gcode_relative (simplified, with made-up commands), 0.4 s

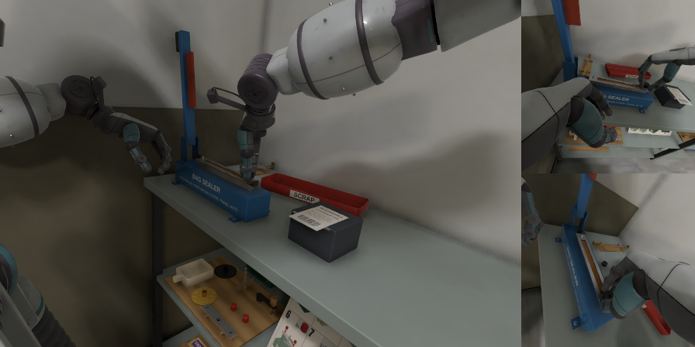R 462 97 120, 0 -2 -100, 71 70 -1, 17, tips 21 38 153, 34 74 154, 9 78 154. L 293 272 107, 6 -71 -70, -98 -19 11, 30, tips 21 -33 153, 30 -83 155, 6 -83 155. Base. Camera -27 -439 334, 68 68 -29, 72 -68 10

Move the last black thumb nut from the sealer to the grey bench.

T1 G91 G1 X-0.6 Y-0.9 Z0.2 A0.0 B-0.2 C30.6 S2.7
T2 G91 G1 X0.0 Y0.0 Z0.0 A0.0 B0.0 C0.0 S30.6
